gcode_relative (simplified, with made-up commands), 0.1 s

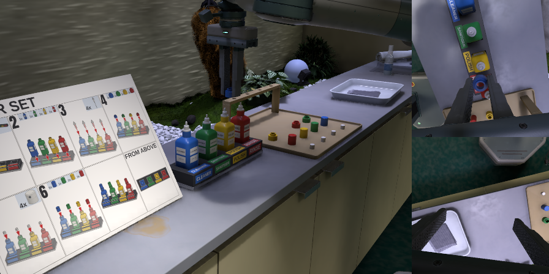R 481 -260 309, 0 0 -100, 14 99 0, 128. L 499 493 195, 1 -2 -100, 99 14 1, 26. Base. Camera -354 1265 458, 74 -60 -32, -63 -78 1

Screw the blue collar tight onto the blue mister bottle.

T2 G91 G1 X-4.9 Y23.6 Z4.2 A0.0 B0.0 C8.0 S0.4
